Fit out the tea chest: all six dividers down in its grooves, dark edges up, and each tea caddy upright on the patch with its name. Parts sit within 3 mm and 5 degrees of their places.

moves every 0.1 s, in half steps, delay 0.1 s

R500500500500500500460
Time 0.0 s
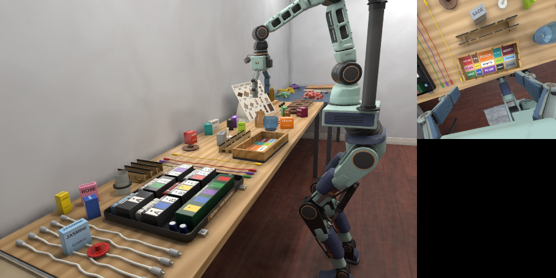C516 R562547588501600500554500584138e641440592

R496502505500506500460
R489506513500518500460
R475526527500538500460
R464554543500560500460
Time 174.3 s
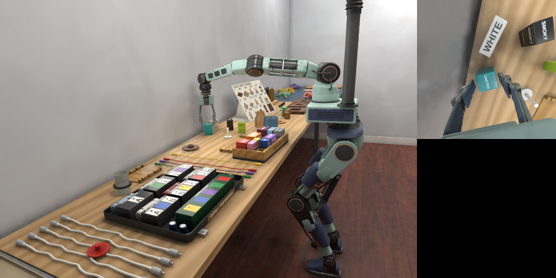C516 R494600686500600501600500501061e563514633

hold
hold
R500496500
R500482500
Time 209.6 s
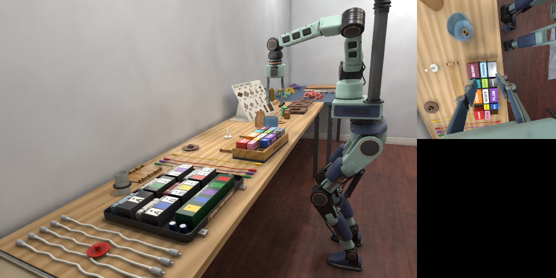C516 R588558620499600500594501466053e653475564

R581462590502440499500e535436549
R580474593503434498500
R580482595503430498500e531440564
R578488599503422498500e517452562
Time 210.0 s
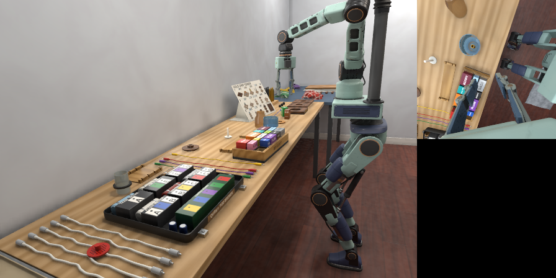C516 R605550639499600499599501511053e662460575

R575494602503420498500e492474545
R571498607503416498500e476480546
R566502610503414498500e480472566
R561504614503414498500e496460591
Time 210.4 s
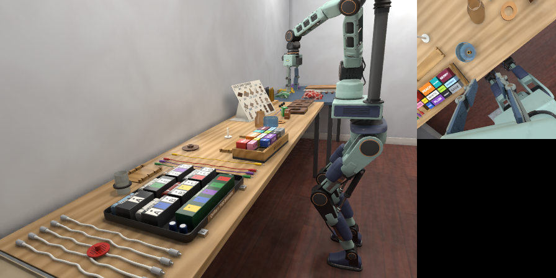C516 R621549661499600499575501566053e663451587

R554506614503412498500e513454611
R546510620504410499500e537452638
R537514618504416499500e564460656
R528512598503434498500e589474653
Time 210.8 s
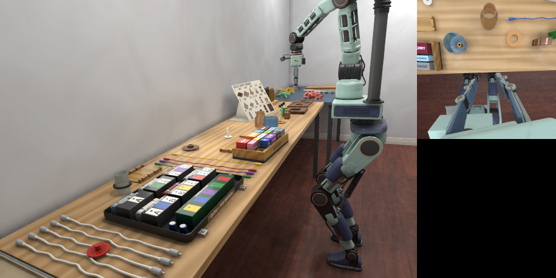C516 R633551685500600499519501598053e667441613

R516508577503450500500e602492641
R507508569504456502500e587508620
R507512571503456500500e560518605
R508520590503446500500e551532616
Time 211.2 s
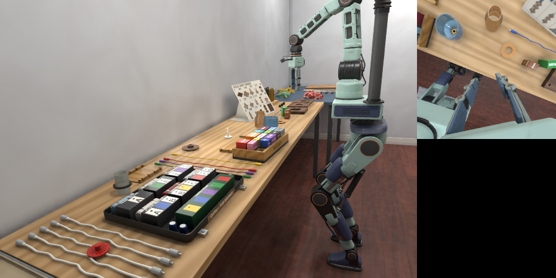C516 R637553702500600499480501598053e688439644

R510530611503434500500e551550633
R509540619503436500500e541564630
R505546617503440500500e529572620
R501554612503446500500e515576607
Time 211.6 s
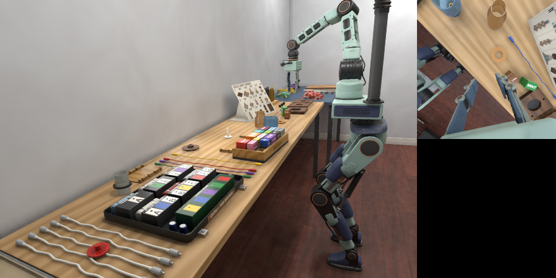C516 R639561725500600499438501579053e698450672

R499562606503454500500e506576594
R500566593503464500500e498574580
R500566579503474500500e494566563
R501562563503484500500e493558549
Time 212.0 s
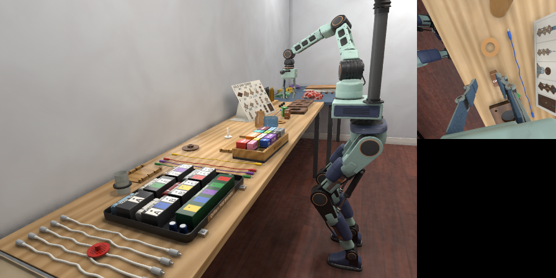C516 R639575747500600498416501555053e700467694

R501556550504490502500e495548538
R501544536e496534525
R501530522e496522515
R500516510503500500500e497510507
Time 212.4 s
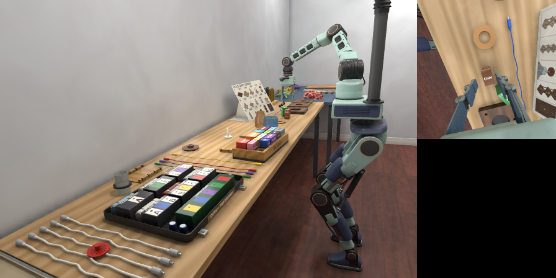C516 R639586757500600499413500549053e699478703

hold
hold
hold
hold
R500502500
